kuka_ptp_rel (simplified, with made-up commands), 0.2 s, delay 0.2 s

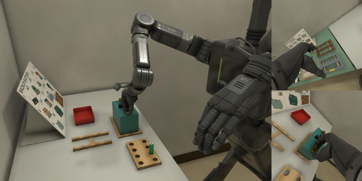R joints 117 30 -131 111 91 -93 159, 413 -244 125, -1 0 -100, 4 -100 0, 16, tips 16 29 124, 24 62 125, 6 59 125, -10 40 59, -21 40 53. L joints 90 63 -52 118 77 -101 49, 418 283 339, 0 0 -100, -100 0 0, 96, tips 15 12 123, 21 -106 124, 4 -106 125, -13 -107 122, -28 -104 102. Torso joints 354. Base. Camera 751 561 627, -38 -82 -42, -91 42 0

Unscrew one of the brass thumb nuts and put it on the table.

R: PTP_REL {A1 -1.13, A2 9.39, A3 1.54, A4 6.39, A5 -13.31, A6 7.18, A7 -20.86}
R: GRIP(0.7)
R: SET_ring({ring_x -0.4, ring_y 0.8, ring_z -1.0})
L: PTP_REL {A1 0.03, A2 -0.07, A3 -0.01, A4 -0.09, A5 -0.02, A6 -0.03, A7 -0.03}
